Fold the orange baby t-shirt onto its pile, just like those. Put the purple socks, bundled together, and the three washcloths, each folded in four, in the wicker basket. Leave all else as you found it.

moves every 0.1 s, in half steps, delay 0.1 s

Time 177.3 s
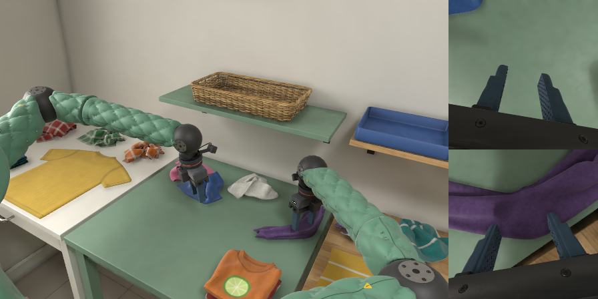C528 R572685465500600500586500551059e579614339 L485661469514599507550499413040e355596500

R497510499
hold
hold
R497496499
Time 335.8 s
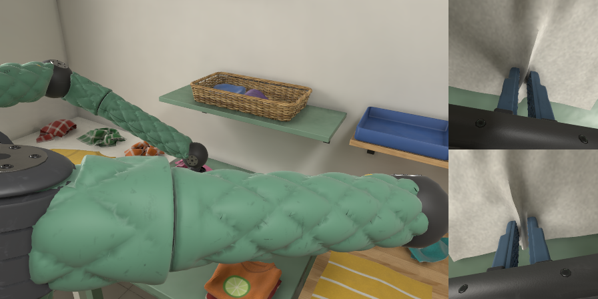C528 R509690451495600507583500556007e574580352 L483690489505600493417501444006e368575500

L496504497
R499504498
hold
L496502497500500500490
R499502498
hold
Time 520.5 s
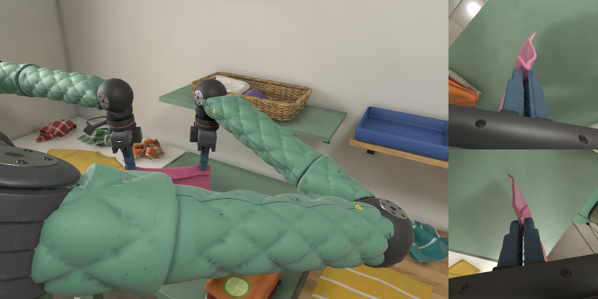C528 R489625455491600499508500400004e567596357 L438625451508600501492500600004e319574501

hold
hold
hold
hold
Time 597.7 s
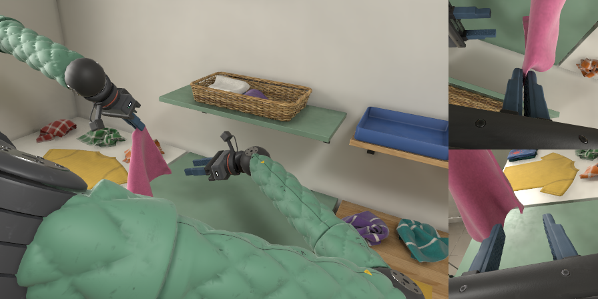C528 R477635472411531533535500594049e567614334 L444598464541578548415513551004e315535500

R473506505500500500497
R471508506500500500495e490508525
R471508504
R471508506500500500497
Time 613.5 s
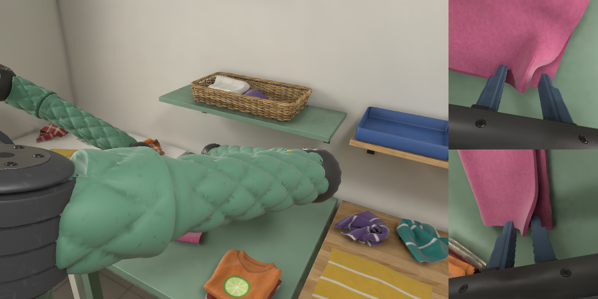C528 R487685471485585449510553584020e548590393 L440685479506600495401506514040e323579501

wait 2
R503490501 L499492498
R503482505 L499484498
R506472512 L498474501
R506466515 L498470501
R506464517 L496464502
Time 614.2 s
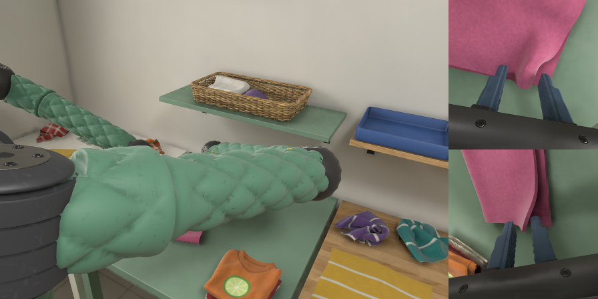C528 R488681473485585449510553584020e548588394 L440682480506600495401507514040e321577501

R503464514 L494462501
R499468507502502499500 L490462503e496482502
R496472502503506496505 L487464502
R496478500504512491500 L485466501502502499500
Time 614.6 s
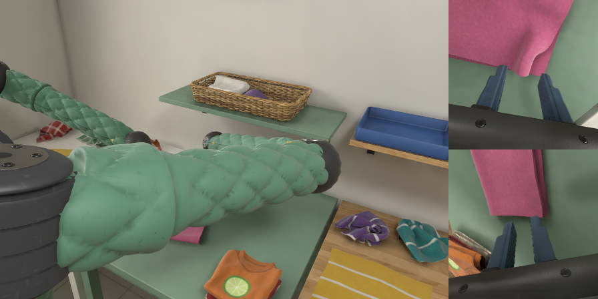C528 R488675476485585450511552585020e548585394 L438675481506600495401507514040e318572501

R493478499505518488511e497486508 L482468500502504499503
R492480497506522486500 L479468504503504501500
R493480499506526486506 L477470503501504502500
R493482499507528483500 L475472499500506500500
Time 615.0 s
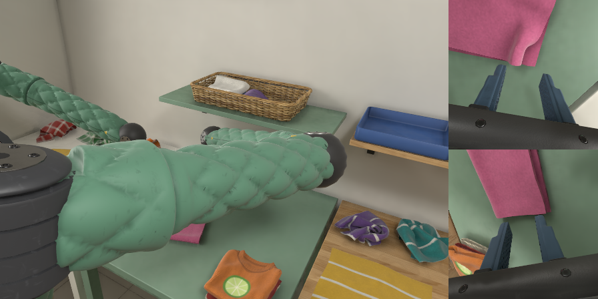C528 R487671476486588454525548584031e550581394 L435669481506600496402507517043e314570500

R493484499509530482507 L473474500502506499504
R492486497509532482500 L471472501502506499500
R492488497510534484505 L471472501501506502500
R490490498508534485500 L472472498501508502500e480482497
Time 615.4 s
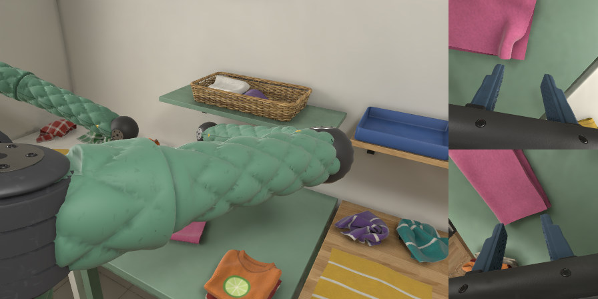C528 R485668476488592462549538578044e552578392 L429664482506600496402507521047e307567499

R489490497509532487504 L472472498502508499504
R489492497507528487500 L473472500502506499500
R487494496508528489505 L474470498503506501500
R486496498508526489500 L474470498503506501500
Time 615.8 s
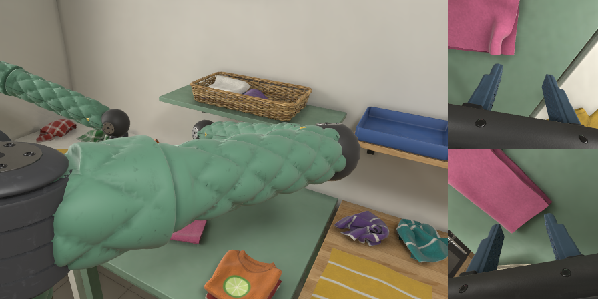C528 R482667476491595471572527564058e554575390 L422657483506600497404507526051e298562497

R486496494506526490504 L476472497500506500500
R483494493507526492500 L473470496500506500500
R480494492509528491504 L473470496502508499503
R480494492509528491500 L472470494503508501500
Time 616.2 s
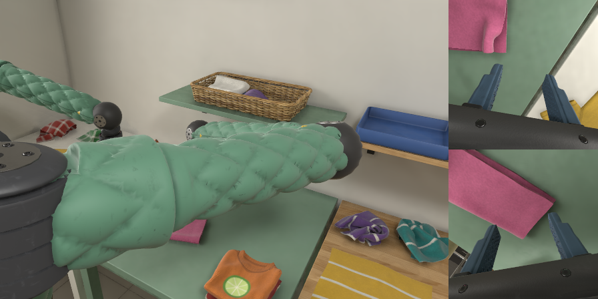C528 R479666476492597478585518550066e554574390 L416652482506600498405507531051e291559494

R478496489507528492504 L471472492503508501504
R478496487507526492500 L472472494502508499500
R473496487508528494504e495498507 L472470494502508499500e476484492
R474496489508528494500 L471470492503506501500
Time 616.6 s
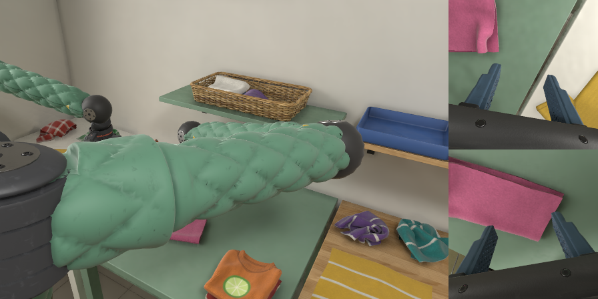C528 R475666474495599484593511534070e555573390 L411647482507600499407507536055e286558492

R475496486508526494504 L471472492503508501503
R471496483509526495500 L470472490503508501500
R469496484509528495503 L469472491503508501500
R469498482509528495500 L470470490502508499500
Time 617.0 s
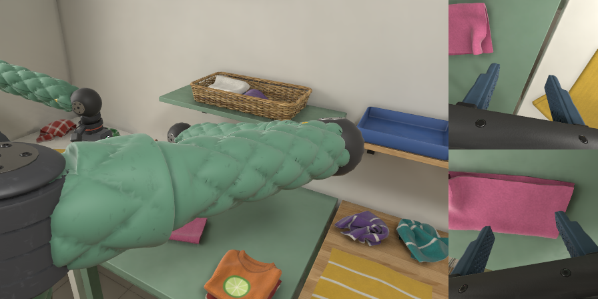C528 R469666472497600491599505515078e555572390 L404641481507600500409506542058e279554488

R469498482509528495503 L470472490502508499500
R471496483507524496500 L472474490503508501500
R472496485507522496500 L475478490503508501500
R481498489505516497500 L483482493
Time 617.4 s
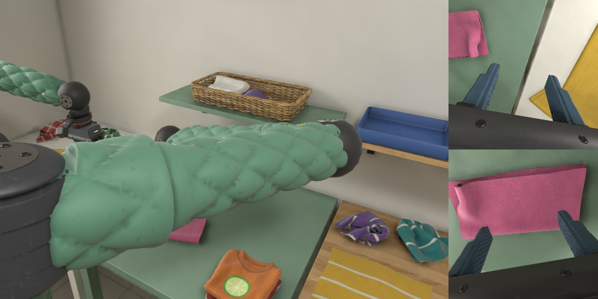C528 R461666468499600498600501493084e554574391 L397635479507600502412505548058e269553483

R487498491504510500500 L488488495500504500500
R493498495503506501500 L495492496
hold
hold
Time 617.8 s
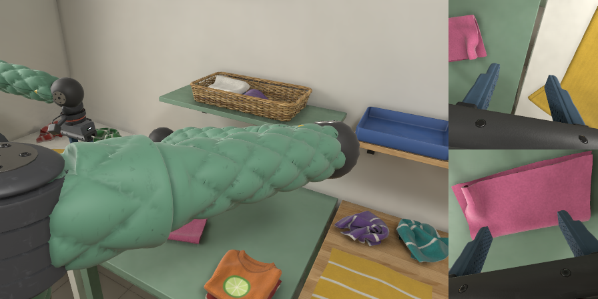C528 R459666467500600501599500486084e553575391 L395633479507600502414505550058e268552482

R501496497
R501496497
hold
L500496496
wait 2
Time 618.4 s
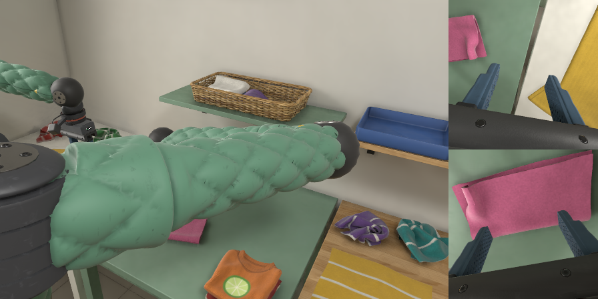C528 R459666467500600501599501486084e553574391 L395633478507600502414505550058e267552482

hold
R501506497
R501518497
R502530499
R502540499499500498497
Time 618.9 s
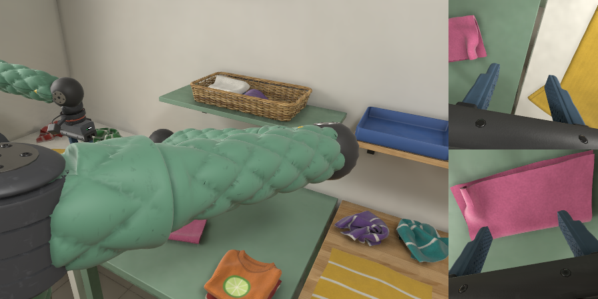C528 R459668467500600501599501486084e553577391 L395633478507600502414505550058e267552482

R502552499e482528514
R500554500
R502552499
R502546499
